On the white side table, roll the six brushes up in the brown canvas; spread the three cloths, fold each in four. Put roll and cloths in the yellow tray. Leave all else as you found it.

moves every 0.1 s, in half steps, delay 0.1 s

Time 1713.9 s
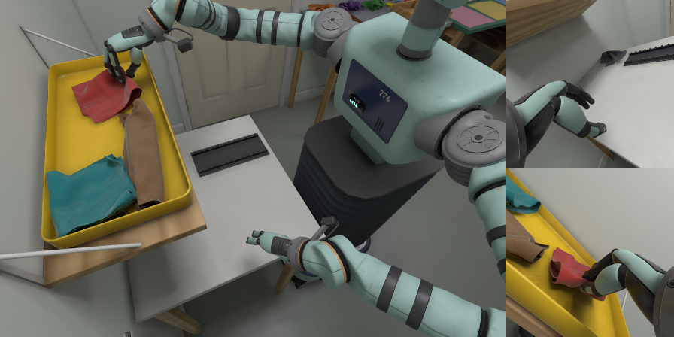C554 R433584370467593485415463462000t509530605i518540605m504543606e485587448 L514649304490594533597517481040t513487605i518434605m503434606e599587247

R511508505509500482500
R509504504505500489500
hold
R504498502501500498500
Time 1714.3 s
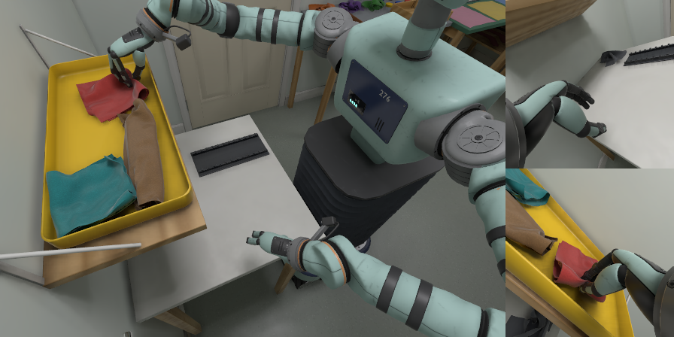C554 R435586371477597490412475460000t509530605i518540605m504543606e485585447 L514649303490594533597517481040t513487605i518434605m503434606e599587247

hold
R502496501
Rt506524490i498487493m500491495
Rt504513495i499498498m499500498
R504498502499500497500t504496499i500515502m499512500
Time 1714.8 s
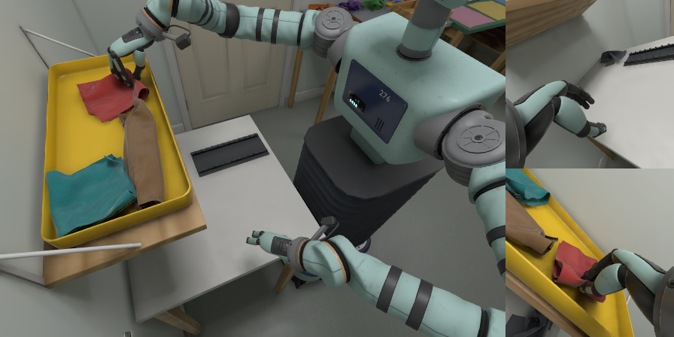C554 R435586371478597490412476460000t509530605i518540605m505544606e485585447 L514649304490594533597517481040t513487605i518434605m503434606e599587247

R505496503t503488500i500520501m499517500
R504494504501500498500t503485500i500520500m500516499
R504496504502500496500t501489500i500511499m500509499
R505496503t500496500i500504500m500502500
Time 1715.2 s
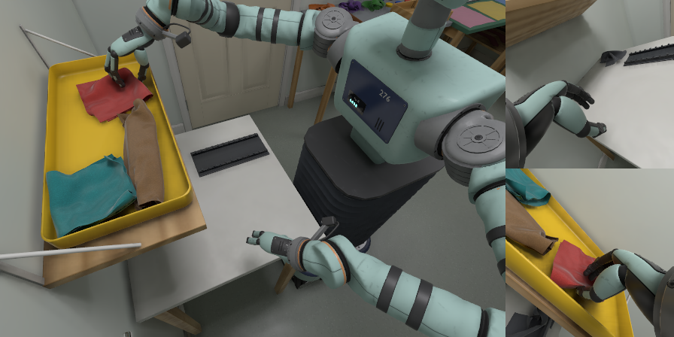C554 R435586371480597490411478460027t513520605i518560606m504560605e485584447 L514649304490594533597517481040t513487605i518434605m503434606e599587247

R505494503501500498500
R505494503502500496500i500499500m500499500
R505494503502500496500
R504494502502500496500
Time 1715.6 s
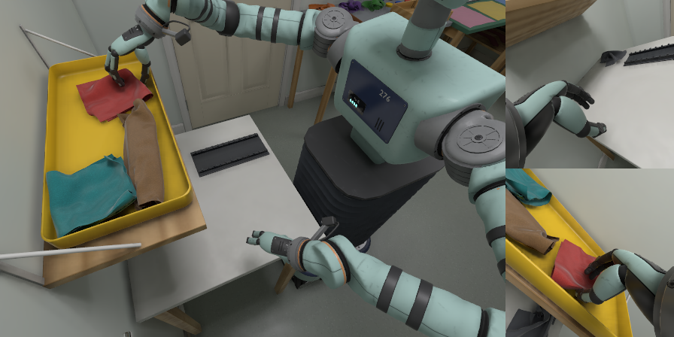C554 R436585371482598492411480460030t513518605i518561606m504560606e485583447 L514649304490594533597517481040t513487605i518434605m503434606e599587247

R504492502
R504490502501500498500t500497500i500503500m500503500
R501488503501500498500
R502482501501498498500
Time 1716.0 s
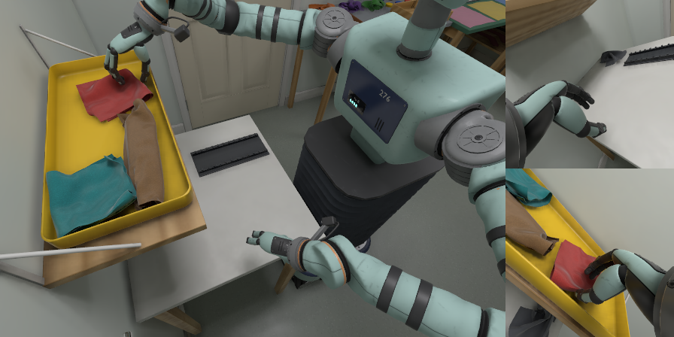C554 R436584371484598492410483460032t512517605i518562605m504562605e485582446 L514649304490594533597517481040t513487605i518434605m503434606e599587247

R502476501501496498500
R502472501501496498500
R500470500501496498500
R500472500501494498500
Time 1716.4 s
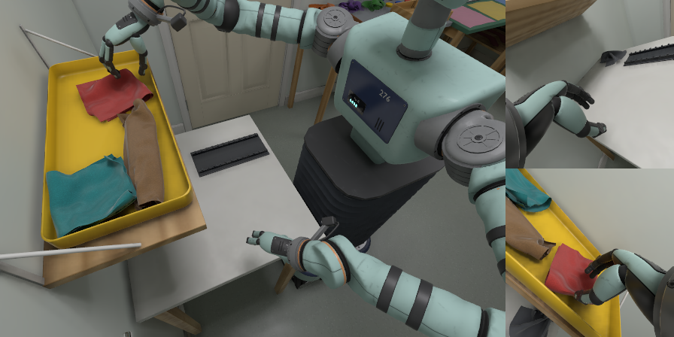C554 R436579371486599493411484457036t512515605i518563605m504563605e485579444 L514649304490594533597517481040t513487605i518434605m503434606e599587247

R499478502501494498500
R497482501501494498500t500496500i500504500m500504500
R496490498502492496500t500493500i500507500m500507500
R491494496502490496500
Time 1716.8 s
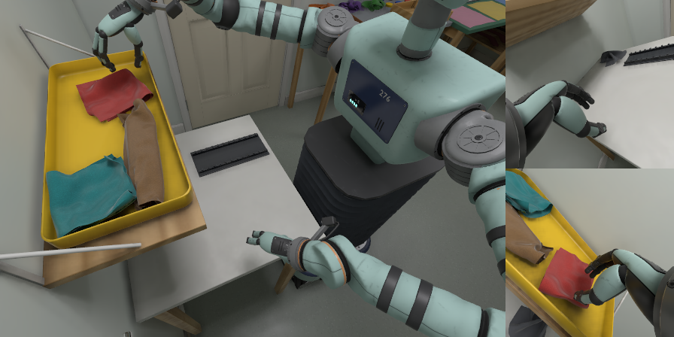C554 R435576371489599493413487453039t512514605i518565605m504565605e484576442 L514649304490594533597517481040t513487605i518434605m503434606e599587247

R487492491502488496500
R484494487504486496500
R479496487504484496500
R479494485504482496500
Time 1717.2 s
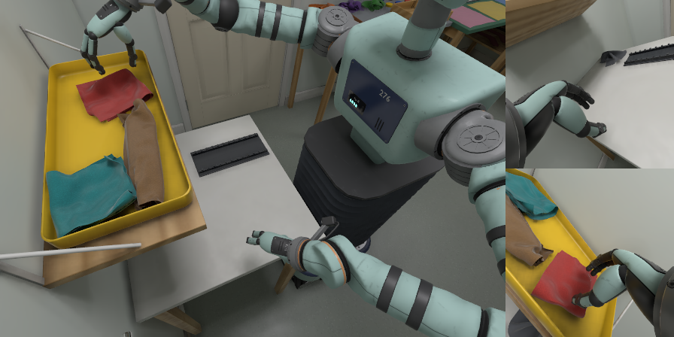C554 R432575368493600495418492444049t512509605i518570605m504570605e484575438 L514649304490594533597517481040t513487605i518434605m503434606e599587247

R479494485504482496500
R478496487504484496500
R479496487504486496500
R483496489504488497500
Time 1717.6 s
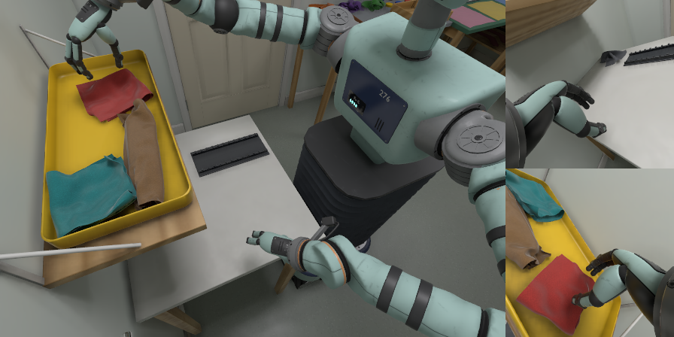C554 R426575365498600498426498433049t512508605i518570605m504570605e484573429 L514649303490594533597517481040t513487605i518434605m503434606e599587247

R488496492501490498500
R494496495500494500500
R498496499
R502498501500498500500
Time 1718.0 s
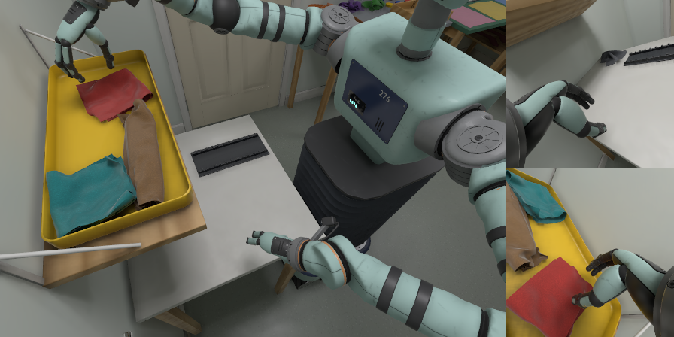C554 R423574363500600499430500428049t512508605i518570605m504570605e484570423 L514649303490594533597517481040t513487605i518434605m503434606e599587247

hold
hold
R503498504t500502500i500498500m500499500
R504502504500502500500
R507506504
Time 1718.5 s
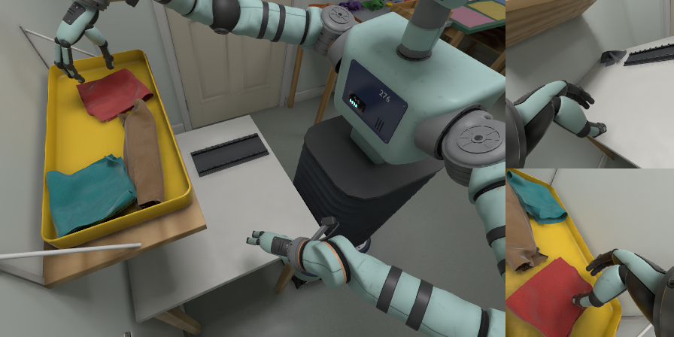C554 R423575363500600499431500428049t512509605i518570605m504570605e484570422 L514649303490594533597517481040t513487605i518434605m503434606e599587247

R509508504m500499500
R509506504
R506506505500502500500
R506508505
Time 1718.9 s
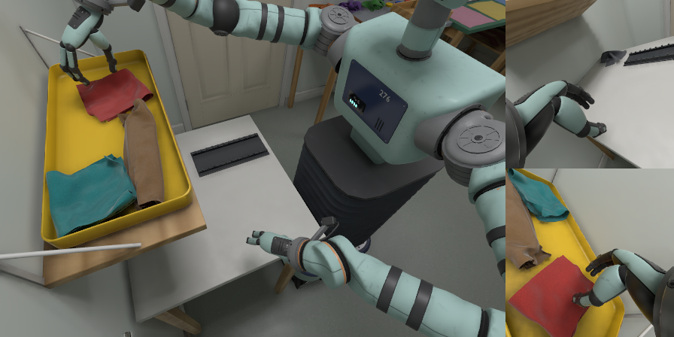C554 R425577363500600500430500428046t512510605i518568605m504569605e484572424 L514649303490594533597517481040t513487605i518434605m503434606e599587247

R507508504
R507506504500502500500
R507506504
R507508504
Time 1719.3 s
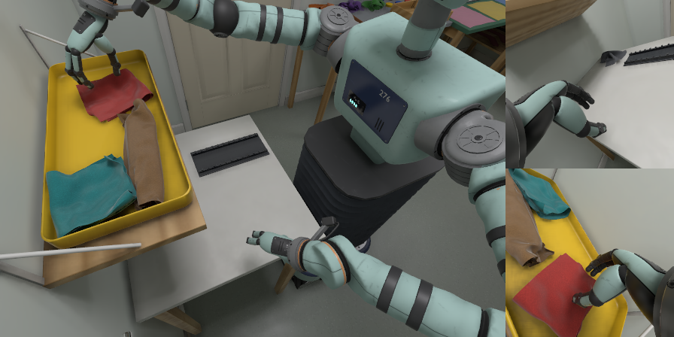C554 R425579364500600500429500429046t512510605i518568605m504569605e484574426 L514649303490594533597517481040t513487605i518434605m503434606e599587247

R507508504
R506506505500502500500
R508506506
R509506504
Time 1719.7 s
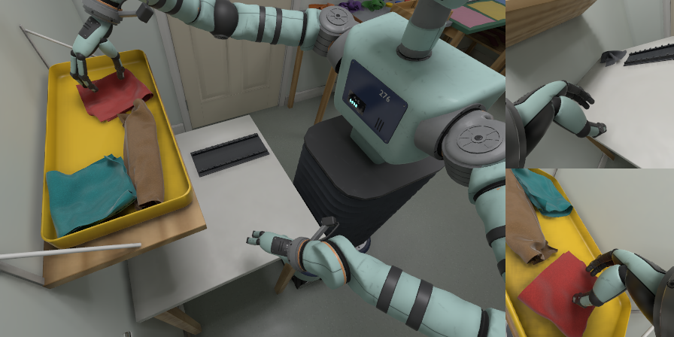C554 R426581364500600500429500430046t512510605i518568605m504569605e483576428 L514649303490594533597517481040t513487605i518434605m503434606e599587247

R507506504
R507508504500502500500
R507508504
R507506504
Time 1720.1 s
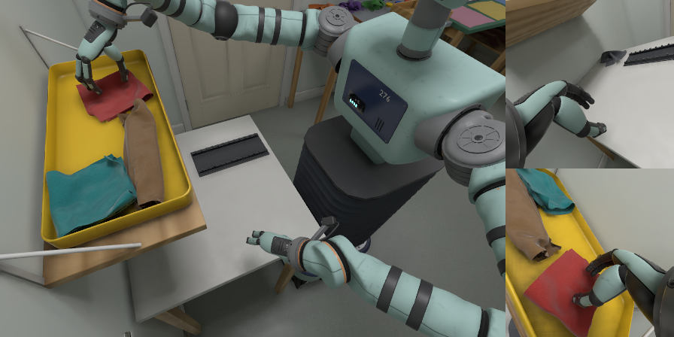C554 R428583365500600500428500431046t512510605i518568605m504569605e483578430 L514649304490594533597517481040t513487605i518434605m503434606e599587247

R507506504
R507508504500502500500
R506508505
R507506504
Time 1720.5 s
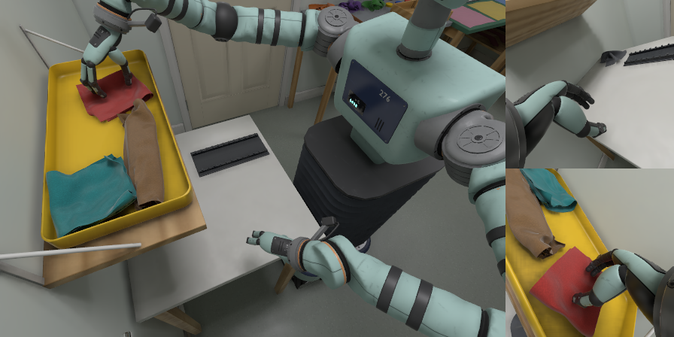C554 R429586365500600500427500431046t512510605i518568605m504569605e483580432 L514649304490594533597517481040t513487605i518434605m503434606e599587247

R505504503
hold
hold
hold
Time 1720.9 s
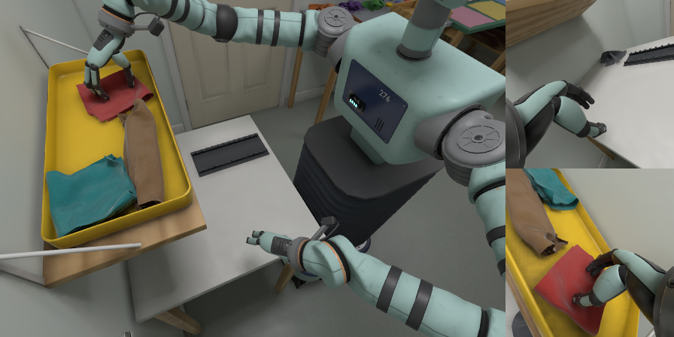C554 R429587365500600500427500432046t512510605i518568605m504569605e483581433 L514649303490594533597517481040t513487605i518434605m503434606e599587247

hold
hold
R502498501
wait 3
R504498502
hold
hold
R502498501
hold
R504500502
hold
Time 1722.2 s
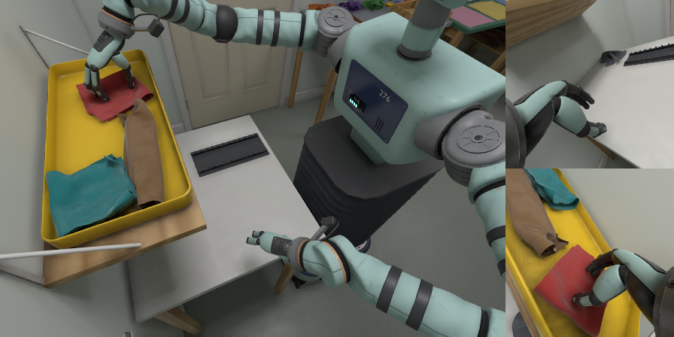C554 R429588365500600500427500432046t512510605i518568605m504569605e483581433 L514649303490594533597517481040t513487605i518434605m503434606e599587247

hold
R501498503500502500500
R499500502
R496500498500504500500
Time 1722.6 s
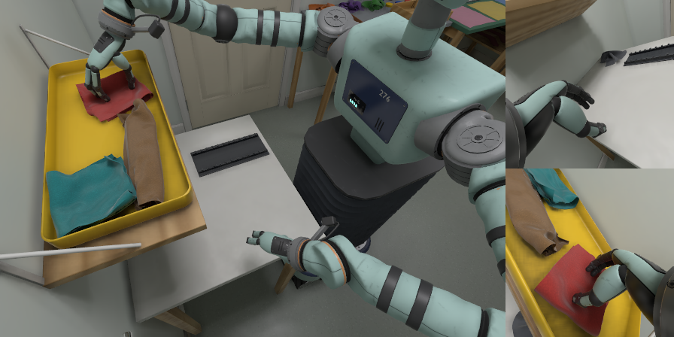C554 R429588365500600500427500432046t512510605i518568605m504569605e483581433 L514649304490594533597517481040t513487605i518434605m503434606e599587247

R493500496500508500500
R491500496500510500500
R489500495500512500500
R486500493499512502500
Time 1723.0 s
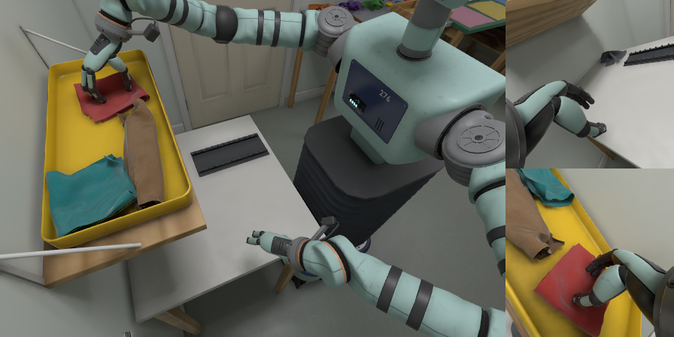C554 R427588364500600500423500437045t512510605i518568605m504568605e483581431 L514649304490594533597517481040t513487605i518434605m503434606e599587247

R484500492499514502500
R482500491500516500500i500501500
R481500493500516500500t501500500m500501500
R484500492500514500500
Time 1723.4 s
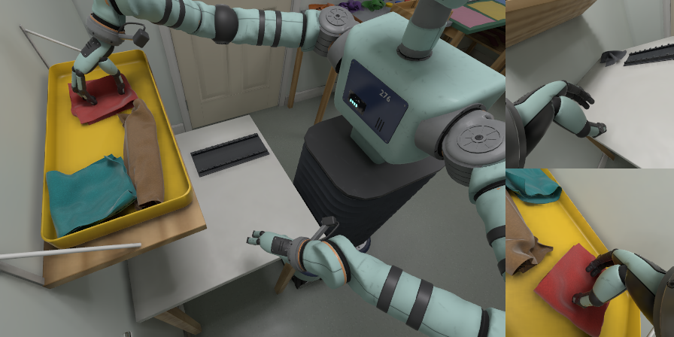C554 R423589362500600500416500446045t512510605i518568605m504568605e483579427 L514649304490594533597517481040t513487605i518434605m503434606e599587247

R483500494500514500500
R486500493499514502500
R487500494499512502500
R488498496500510500500t500500499
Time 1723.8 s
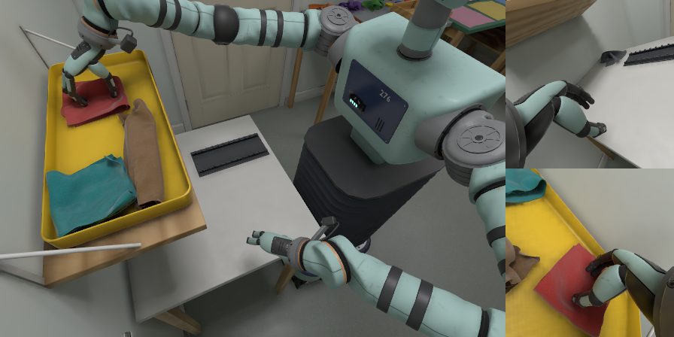C554 R419589360500600500411500455046t513510605i518568605m504568605e484577422 L514649303490594533597517481040t513487605i518434605m503434606e599587247

R490500497500508500500m499502500
R495500497502506501500i500501500m499502500
Rm499502501
Rm500501501
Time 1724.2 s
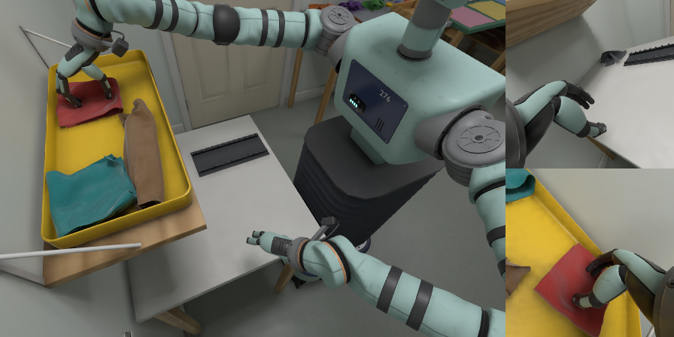C554 R417589358500600500409500460046t513510604i518569605m503569605e484575418 L514649303490594533597517481040t513487605i518434605m503434606e599587247

Rt500500501
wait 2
R500500500
R499500497
R500498496
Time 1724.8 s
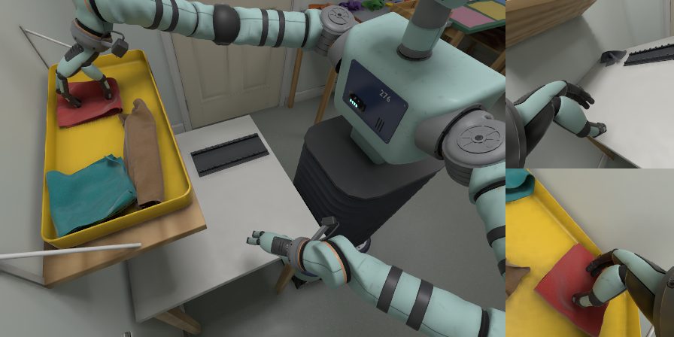C554 R417589358500600500408500460046t513510605i518569605m503569605e484575417 L514649303490594533597517481040t513487605i518434605m503434606e599587247

R501498494
R501500494
R504500493
R506500492t499501500
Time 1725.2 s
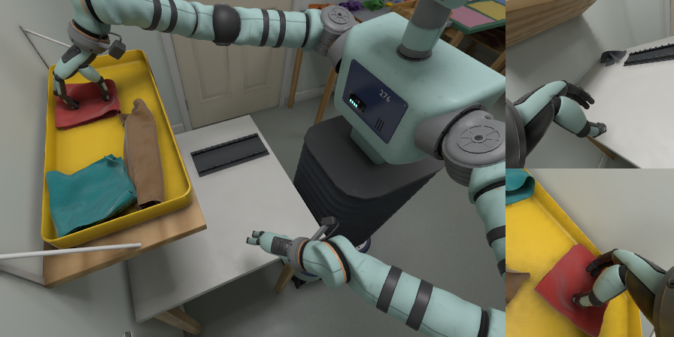C554 R417589357500600500408500460046t513510605i518569605m503569605e485574415 L514649303490594533597517481040t513487605i518434605m503434606e599587247

R508500488
R509500487m501501500
R510500485
R511500483t501500499
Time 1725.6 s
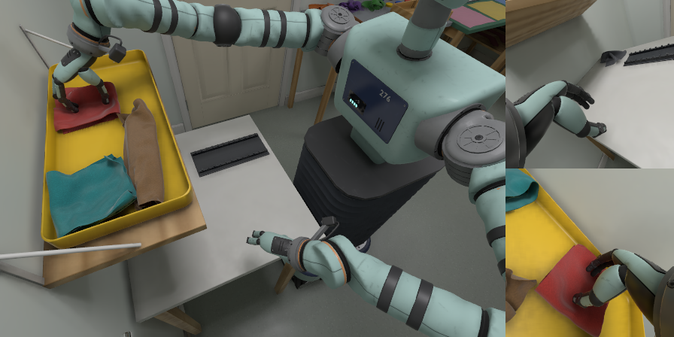C554 R418589354500600501408500460046t512510605i518569605m503569605e485574413 L514649304490594533597517481040t513487605i518434605m503434606e599587247

R512500481
R512500481i500500501
R511500483m500500501
R511500483t501499501
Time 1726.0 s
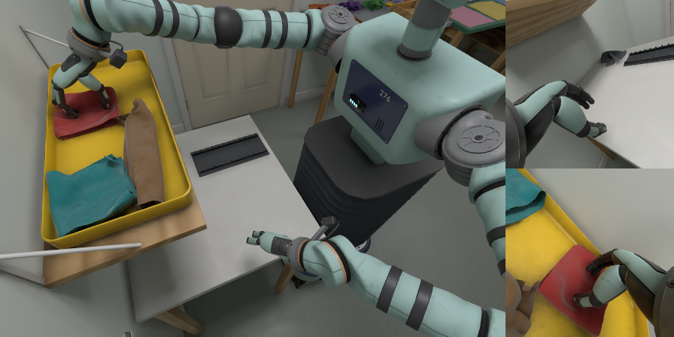C554 R419589350500600500408500460046t512511604i518569605m504569605e486573411 L514649303490594533597517481040t513487605i518434605m503434606e599587247

R512500486i500499500
R511500487
R508500488i500499499
R507500490
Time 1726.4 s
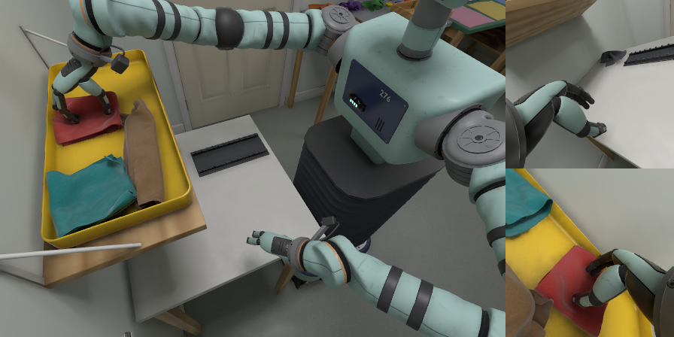C554 R421588346500600500408500460046t513510605i518569606m504569606e487573408 L514649303490594533597517481040t513487605i518434605m503434606e599587247

R507500495t500501500
hold
Rm500500499
hold
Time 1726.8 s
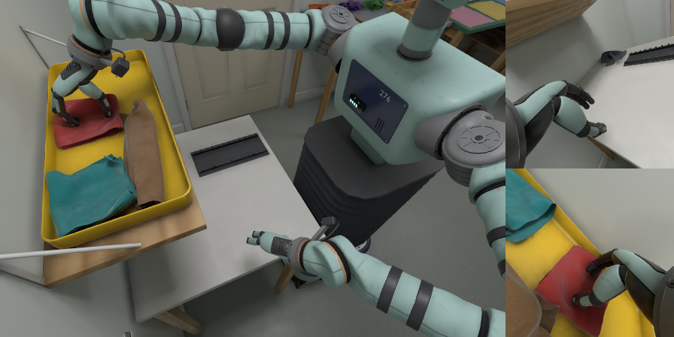C554 R422589344500600501408500460046t513510605i518568605m504569605e487573407 L514649303490594533597517481040t513487605i518434605m503434606e599587247

Ri500501500
R503492504499500502500i500500501
R503482504498500504500m500499500
R504474504496500504500i500499500
R508466506495498506500
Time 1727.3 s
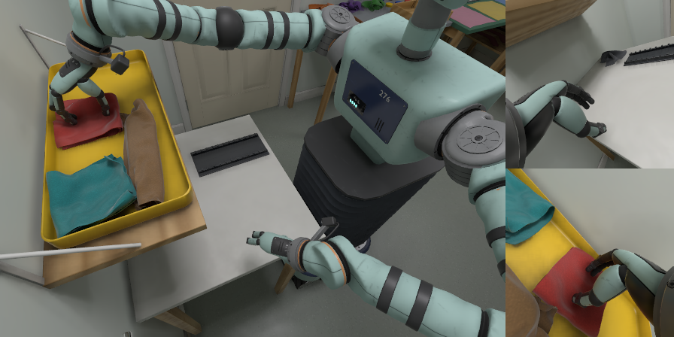C554 R422586344498600500409498460046t513510605i518568606m504568605e487572407 L514649303490594533597517481040t513487605i518434605m503434606e599587247

R508464506496498507500
R508466506496500507500
R513470511496498507500
R521476517495496506500
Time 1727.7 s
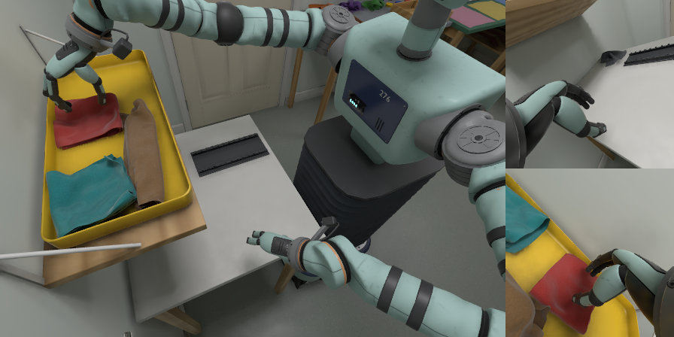C554 R423579345493600497409492459045t513510605i518568605m504568605e487571409 L514649303490594533597517481040t513487605i518434605m503434606e599587247

R530482530495494506500
R542482546495492506500
R556484557495490506500
R567484567496486507500
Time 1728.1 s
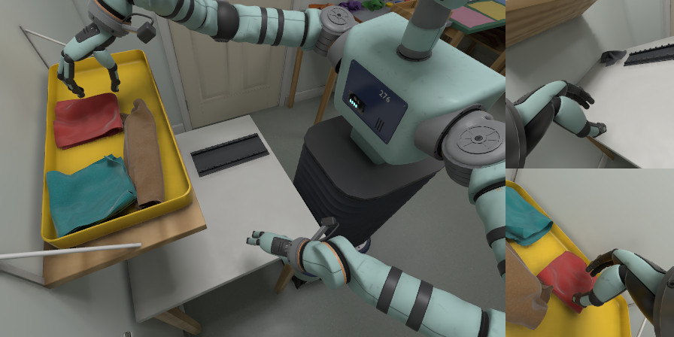C554 R430576352487599492412485455045t513510605i518568605m504568605e484574421 L514649303490594533597517481040t513487605i518434605m503434606e599587247

R571484573497484505500
R572486576496484504500
R569488577496482503500
R564490572499482502500
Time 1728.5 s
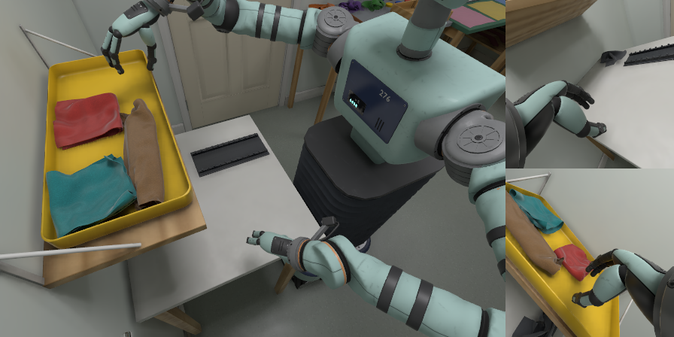C554 R445573367482597487419477446045t513510605i518568605m504568605e484578442 L514649304490594533597517481040t513487605i518434605m503434606e599587247

R556492566499482502500
R546494556500482500500
R535500546501484498500
R527508540501484498500 L502498501
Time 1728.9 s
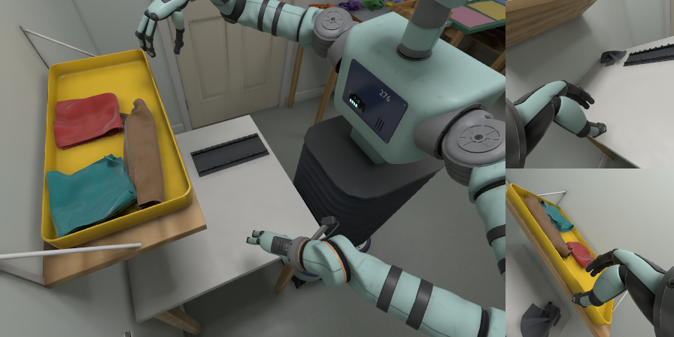C554 R456572380481597483428475436045t513510605i518568605m504568605e489580460 L514649304490594533597517481040t513487605i518434605m503434606e599587247

R521522535501482498500
R517536533501482498500
R517550533502482496500e522546536
R518562531504482497500e524554532
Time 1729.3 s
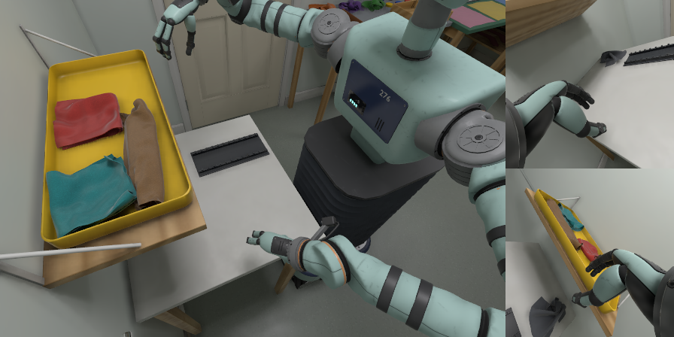C554 R461579388484597481437476427045t513510605i518568605m504568605e494585470 L514649304490594533597517481040t513487605i518434605m503434606e599587247

R515572528504480497500e526560529
R513576527504480497500e527564522
R511578523504482496500e527566518
R507580521504482496500e528564512
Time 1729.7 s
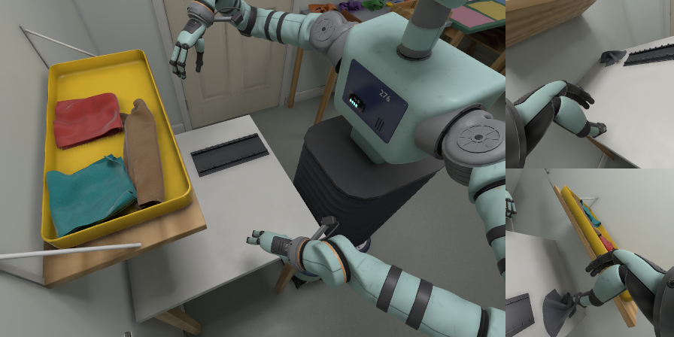C554 R464595394488598481448478417045t513510605i518568605m504568605e501598477 L514649304490594533597517481040t513487605i518434605m503434606e599587247

R505578521504482497500e528562507
R503574517505482498500e525556504
R498570513505482498500e520550496
R493568510505482498500e516546490
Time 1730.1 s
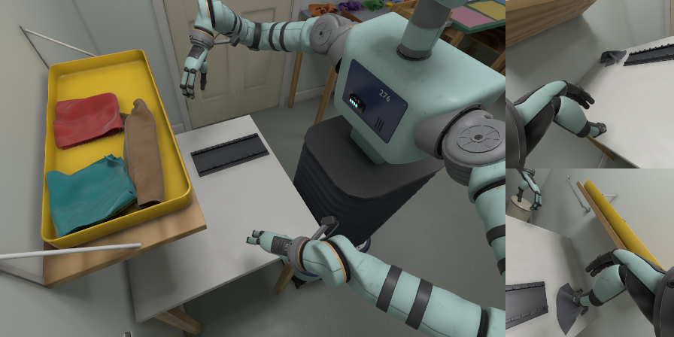C554 R464613398493598483460482410045t513510605i518568605m504568605e507612479 L514649304490594533597517481040t513487605i518434605m503434606e599587247

R487570509505482498500e513544484
R481572506505484498500e508540479
R479574503507484499500e504538475
R476572499506482501500
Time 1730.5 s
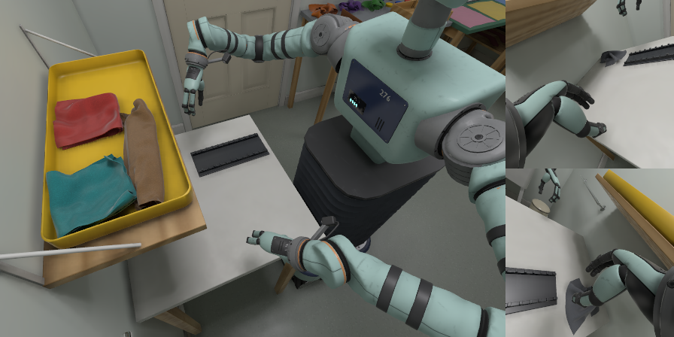C554 R461630400497599486472486405045t513510605i518568605m504568605e511622476 L514649304490594533597517481040t513487605i518434605m503434606e599587247

R472568497506482501500
R472564497507484499500
R472558497507486499500
R473550496506488501500
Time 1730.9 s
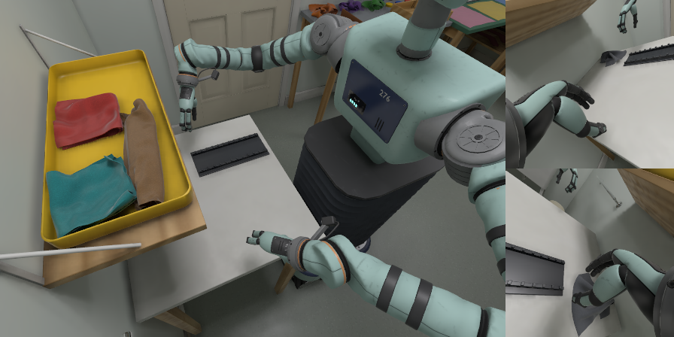C554 R454646399499600490485490402045t513510605i518568605m504568605e510628470 L514649304490594533597517481040t513487605i518434605m503434606e599587247

R472540493504490500500
R473534491504490500500
R470530489504490500500
R465528489504490500500
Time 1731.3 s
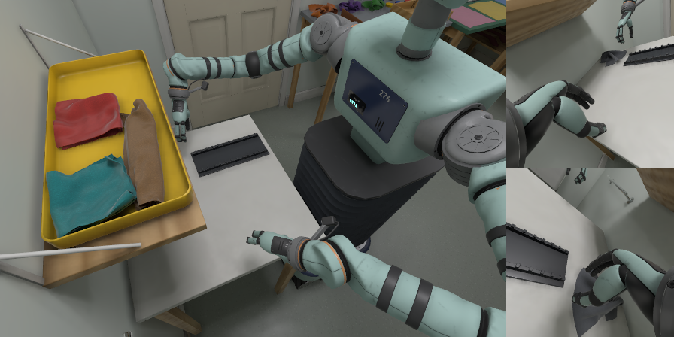C554 R448655398501600494494494400045t513510605i518568605m504568605e506630463 L514649304490594533597517481040t513487605i518434605m503434606e599587247

R466526488504492502500
R466522488505492503500
R468520488506492501500
R472516488504494500500
